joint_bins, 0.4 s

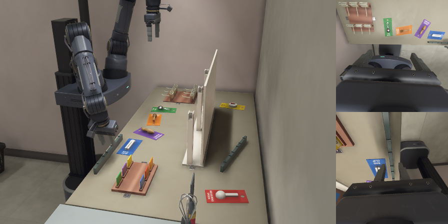R joints 50 40 -8 82 4 60 29, 334 -526 66, -3 35 -94, -100 -7 0, 36. L joints -47 25 -4 77 -13 92 45, 377 -13 432, 0 0 -100, 0 -100 0, 110. Torso joints 527. Base. Camera 913 -1577 717, -26 88 -40, 96 28 0

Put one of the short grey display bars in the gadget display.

128 129 128 129 128 126 129 83 128 128 128 128 128 128 128 255 128 128 128 128
